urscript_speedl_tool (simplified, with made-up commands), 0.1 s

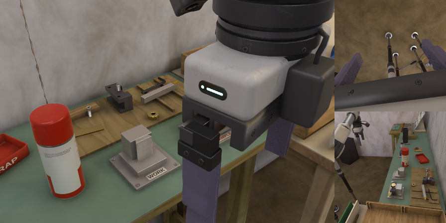R 61 196 200, 0 100 0, 67 0 74, 110. Base. Camera 1267, -1 55 84, 100 2 0

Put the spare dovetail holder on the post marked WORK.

speedl(in_tool([0.000, 0.000, 0.000, 0.00, 0.00, 0.00]), a=5)
rq_move(0)
set_base([0.237, 0.066, 0.01])
